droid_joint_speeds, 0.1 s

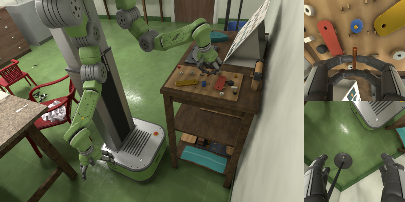R joints 68 -38 46 74 150 98 29, 176 -430 699, 0 0 -100, 60 80 0, 126, tips 18 -74 147, 18 74 147, -18 74 147, -18 -74 147. L joints -10 -6 42 80 117 132 126, 532 179 904, 22 22 -95, -96 21 -17, 4, tips 18 10 131, 18 -10 131, -18 -5 130, -18 6 130. Torso joints 740. Base. Camera 692 -651 1483, -42 61 -67, 88 45 -14

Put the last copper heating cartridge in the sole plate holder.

[-0.01, 0.01, 0.00, -0.01, 0.00, 0.00, 0.01, 0.00, 0.000, 0.000, 0.000, 0.000, 0.000, 0.000, 0.000, 0.000, 0.000, 0.000, 0.000, 0.000, 0.23, -0.71, 0.48, 0.48, -0.34, 0.45, -0.47, 1.00, 0.000, -0.010, -0.005, 0.000, 0.011, -0.005, 0.000, 0.010, -0.005, 0.000, -0.015, -0.010, 0.000, 0.000, 0.000, 0.00]
